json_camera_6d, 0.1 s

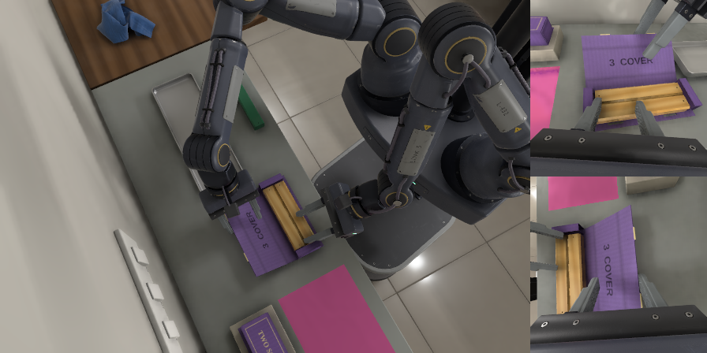R -49 98 992, 26 63 73, -89 46 -8, 60. L 93 112 1012, -75 41 51, -26 -90 34, 52. Base. Camera 1021, 0 -36 -93
{"right": {"position": [-0.049, 0.098, 0.992], "rotation": [0.382, 0.624, -0.682, -0.886, 0.458, -0.077], "gripper": 0.060}, "left": {"position": [0.093, 0.112, 1.012], "rotation": [-0.606, -0.127, -0.785, -0.257, -0.903, 0.345], "gripper": 0.052}, "base": [0.000, 0.000, 0.000]}

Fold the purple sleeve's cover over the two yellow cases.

{"right": {"position": [-0.035, 0.083, 0.971], "rotation": [0.382, 0.624, -0.682, -0.885, 0.459, -0.076], "gripper": 0.060}, "left": {"position": [0.094, 0.115, 1.018], "rotation": [-0.621, -0.122, -0.774, -0.258, -0.901, 0.349], "gripper": 0.052}, "base": [0.000, 0.000, 0.000]}
